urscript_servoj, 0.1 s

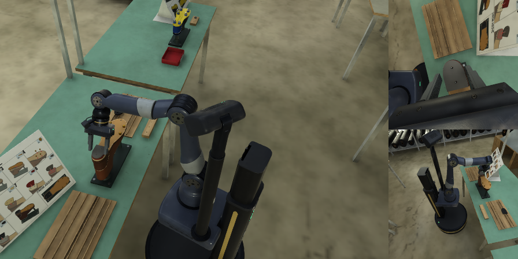R joints -12 19 76 25 87 -95, 449 177 218, -11 41 -91, 97 26 0, 58. Torso joints 369. Base. Camera -262 831 1318, 28 -64 -72, -88 -48 8
servoj([-0.2063, 0.3272, 1.3255, 0.4326, 1.5160, -1.6537])
rq_move(120)
set_torso([0.369])
set_base([0.000, 0.000, 0.0000])

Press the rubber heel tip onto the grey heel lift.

servoj([-0.1766, 0.3275, 1.2788, 0.4312, 1.5639, -1.6451])
set_base([0.000, 0.000, 0.0001])
